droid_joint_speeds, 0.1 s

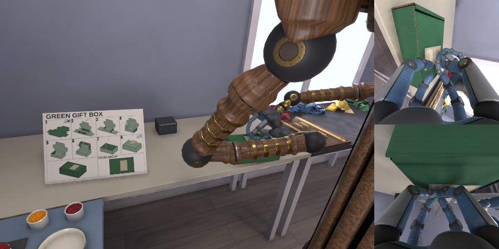R joints 66 69 -116 114 88 -39 -87, 558 -96 100, 9 69 -72, -63 60 49, 13, tips 0 -13 175, 14 1 175, 0 19 178, -19 0 178. L joints 30 37 -128 128 -35 -107 -48, 437 -87 137, 87 -11 -47, 41 67 61, 35, tips 0 27 179, 26 0 179, 0 -28 179, -27 0 179. Torso joints 397. Base. Camera -253 598 632, 84 -32 -44, -34 -94 4

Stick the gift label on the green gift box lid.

[0.00, 0.01, 0.01, 0.01, 0.00, 0.00, 0.01, 0.90, 0.000, 0.000, 0.000, 0.000, 0.000, 0.000, 0.000, 0.000, 0.000, 0.000, 0.000, 0.000, 0.50, 0.28, -0.08, 0.40, 0.65, 0.48, 0.14, 0.86, 0.000, -0.020, 0.000, -0.017, 0.000, 0.003, 0.000, 0.018, 0.000, 0.014, 0.000, 0.001, -0.006, 0.000, 0.000, 0.00]
